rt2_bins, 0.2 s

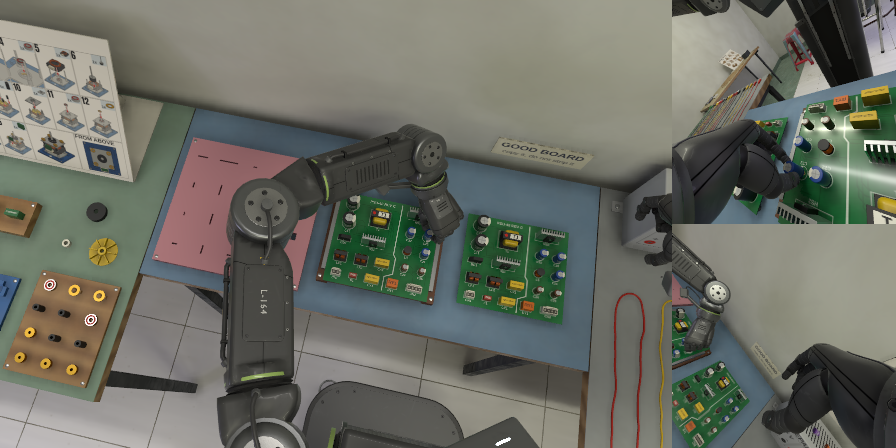R 439 -200 356, 0 0 -100, 97 26 0, 29, tips 13 10 104, 12 68 105, 6 37 63, -8 34 56, -18 32 50. L 490 38 55, 0 0 -100, 69 72 0, 5, tips 13 -27 104, 13 -50 105, 6 -38 52, -9 -34 48, -18 -34 44. Base. Camera 152 145 1009, 31 7 -95, 22 -98 0

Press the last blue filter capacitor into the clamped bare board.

0 128 128 128 128 128 128 162 128 128 128 128 128 128 128 128 128 128 128 128 128 128 128 128 128 126 128 128 128 255 128 128 128 128 128 128 128 128 128 128 127 127 128 128 128 128 128 128
